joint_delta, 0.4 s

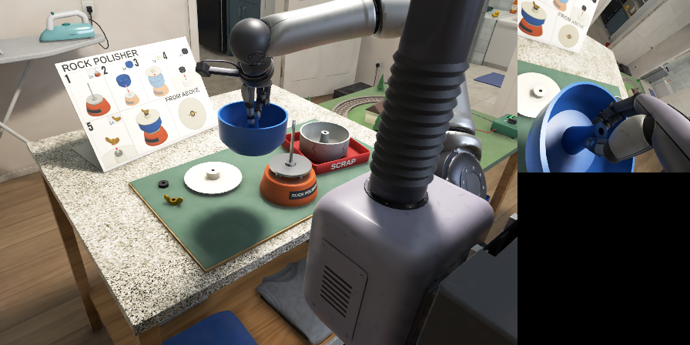R joints 146 32 57 113 -80 -92 114, 450 -103 1130, 0 0 -100, 67 -75 0, 15, tips 12 24 104, 20 52 105, 5 52 105, -8 36 46. Torso joints 775. Base. Camera -136 346 1471, 66 -53 -54, -61 -79 3

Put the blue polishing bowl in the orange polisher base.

R570650458481450459330485t502516495i498492497m499493497r500500500 B500500500
